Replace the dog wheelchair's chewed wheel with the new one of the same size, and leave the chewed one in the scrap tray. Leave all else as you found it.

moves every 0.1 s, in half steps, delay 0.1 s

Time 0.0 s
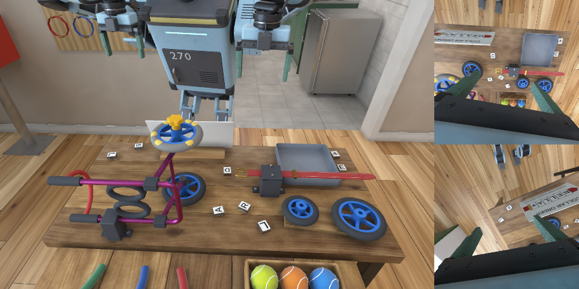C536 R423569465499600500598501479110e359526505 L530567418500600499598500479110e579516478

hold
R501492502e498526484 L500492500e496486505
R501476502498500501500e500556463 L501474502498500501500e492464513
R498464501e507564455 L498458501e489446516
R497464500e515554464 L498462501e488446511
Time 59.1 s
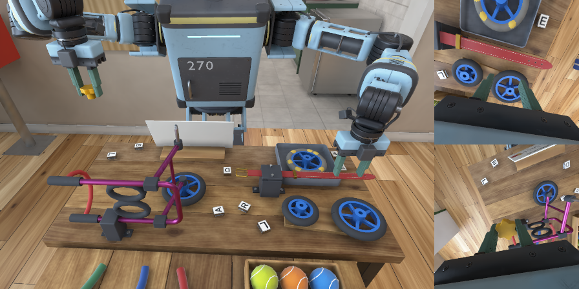C536 R419573403500600500599500487036e364539453 L593622380499600501600501500055e628560447

L521530427e457514455
L516550451
L508550474
L503538490
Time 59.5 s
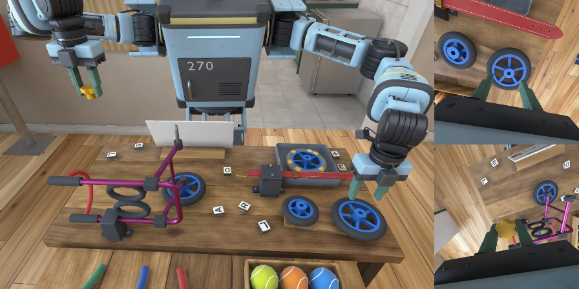C536 R419573403500600500599500487036e364539453 L598628364500600501600500500055e618563437

L500520500
hold
hold
hold
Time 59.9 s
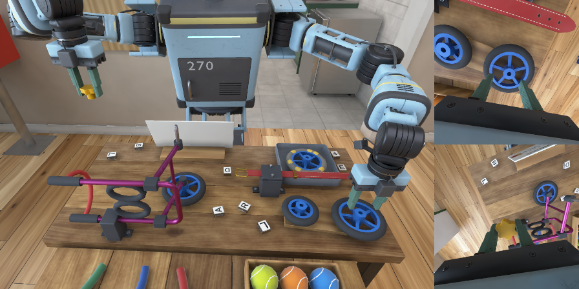C536 R419573403500600500599500487036e364539453 L598633363500600500600500500055e617565436

L504514502
L508526504500500500494
L509538506
L507540502497500500493
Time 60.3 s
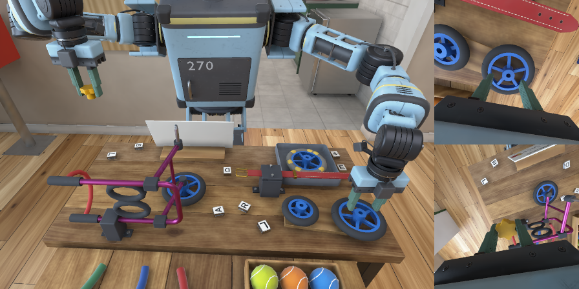C536 R419573403500600500599500487036e364539453 L599636363500600500600500500053e617567436

L503538500
L500526500500500500500
L498514501
hold
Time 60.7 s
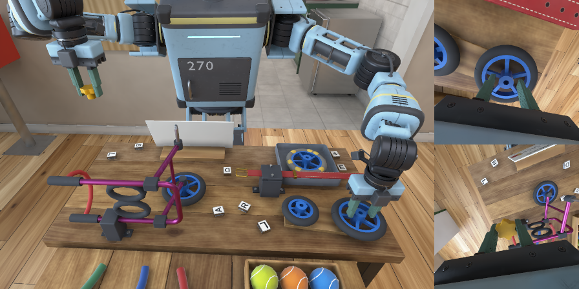C536 R419573403500600500599500487036e364539453 L600643364500600500600500500046e616570436

hold
L500500500500500500460
L502500499500500500460
L500500500500500500460
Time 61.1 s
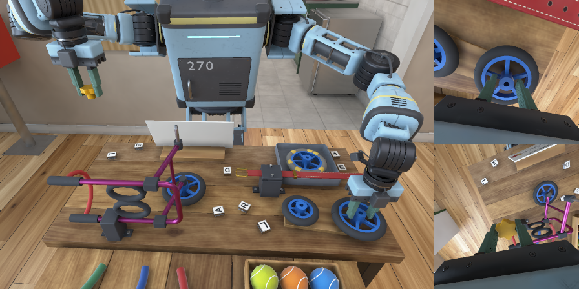C536 R419573403500600500599500487036e364539453 L599644364500600500600500500034e616570436

L500500500
hold
hold
hold
L500482500
